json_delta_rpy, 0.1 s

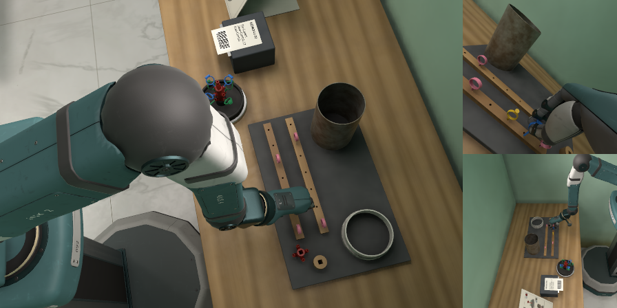R 525 5 61, 11 0 -99, 99 -2 11, 0, tips 15 41 123, 25 50 126, 7 52 124. Base. Camera 418 -187 945, 1 36 -93, 97 -22 -8

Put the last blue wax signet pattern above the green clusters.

{"arm": {"position": {"x": -0.3, "y": 0.1, "z": 0.8}}}
